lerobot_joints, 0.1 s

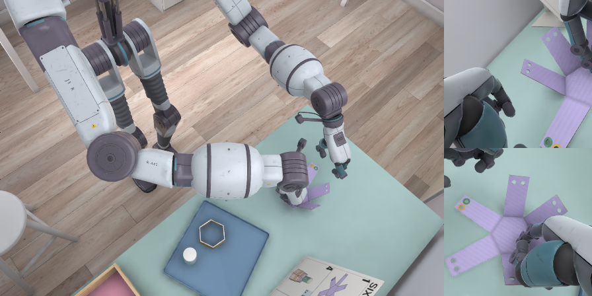R joints 65 13 -68 68 59 -83 36, 688 69 857, -57 -2 -82, 80 24 -55, 0, tips 44 96 117, 40 135 150, 7 50 80. L joints 31 24 -16 89 26 -65 -4, 754 272 844, 7 8 -99, -96 28 -4, 29, tips 24 -24 133, 25 -92 135, 9 -54 93. Torso joints 562. Base. Camera 853 -399 1932, -31 35 -88, 68 73 6
{"right_j1.pos": 65.3, "right_j2.pos": 13.0, "right_j3.pos": -67.8, "right_j4.pos": 67.8, "right_j5.pos": 59.2, "right_j6.pos": -82.7, "right_j7.pos": 36.3, "right_grip.pos": 0, "right_thumb_x.pos": 44.1, "right_thumb_y.pos": 95.6, "right_thumb_z.pos": 117.1, "right_index_x.pos": 40.0, "right_index_y.pos": 135.2, "right_index_z.pos": 149.9, "right_middle_x.pos": 7.4, "right_middle_y.pos": 50.2, "right_middle_z.pos": 80.1, "left_j1.pos": 30.7, "left_j2.pos": 24.2, "left_j3.pos": -15.5, "left_j4.pos": 89.2, "left_j5.pos": 25.7, "left_j6.pos": -65.0, "left_j7.pos": -3.6, "left_grip.pos": 24, "left_thumb_x.pos": 24.1, "left_thumb_y.pos": -23.9, "left_thumb_z.pos": 133.1, "left_index_x.pos": 24.6, "left_index_y.pos": -92.2, "left_index_z.pos": 134.8, "left_middle_x.pos": 8.6, "left_middle_y.pos": -54.0, "left_middle_z.pos": 93.2, "t1.pos": 561.9, "forward.pos": 0.0, "left.pos": 0.0, "turn_left.pos": 0.0}

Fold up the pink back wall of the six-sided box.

{"right_j1.pos": 65.5, "right_j2.pos": 12.3, "right_j3.pos": -68.0, "right_j4.pos": 66.2, "right_j5.pos": 59.6, "right_j6.pos": -83.2, "right_j7.pos": 35.7, "right_grip.pos": 0, "right_thumb_x.pos": 44.6, "right_thumb_y.pos": 96.6, "right_thumb_z.pos": 117.0, "right_index_x.pos": 40.8, "right_index_y.pos": 140.8, "right_index_z.pos": 147.8, "right_middle_x.pos": 7.4, "right_middle_y.pos": 50.2, "right_middle_z.pos": 80.0, "left_j1.pos": 29.0, "left_j2.pos": 23.1, "left_j3.pos": -15.8, "left_j4.pos": 88.9, "left_j5.pos": 20.4, "left_j6.pos": -62.7, "left_j7.pos": -0.7, "left_grip.pos": 24, "left_thumb_x.pos": 24.2, "left_thumb_y.pos": -24.0, "left_thumb_z.pos": 133.0, "left_index_x.pos": 24.6, "left_index_y.pos": -92.1, "left_index_z.pos": 134.7, "left_middle_x.pos": 8.6, "left_middle_y.pos": -54.1, "left_middle_z.pos": 92.6, "t1.pos": 561.5, "forward.pos": 0.0, "left.pos": 0.0, "turn_left.pos": 0.0}
